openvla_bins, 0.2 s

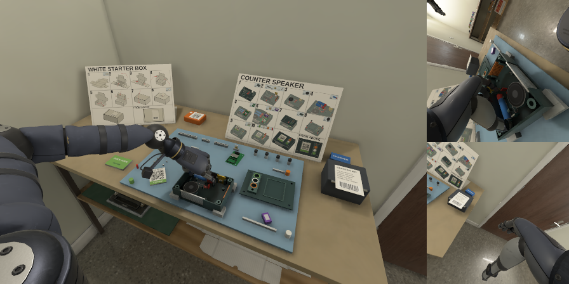R 500 124 250, 0 80 60, 54 -50 67, 96, tips 15 -12 123, 21 106 124, 4 106 125, -13 107 122, -28 104 102. L -40 121 697, 19 50 84, -90 -25 36, 52, tips 17 -1 125, 16 -92 126, 6 -43 73, -10 -40 63, -22 -39 56. Base. Head 33 37. Camera 561, 0 -80 -60

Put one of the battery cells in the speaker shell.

128 128 128 128 128 128 255 128 128 128 128 128 128 128 128 128 128 128 128 128 128 128 128 117 120 127 126 124 150 128 128 128 127 128 128 128 128 128 128 128 129 128 128 129 128 128 128 128 128
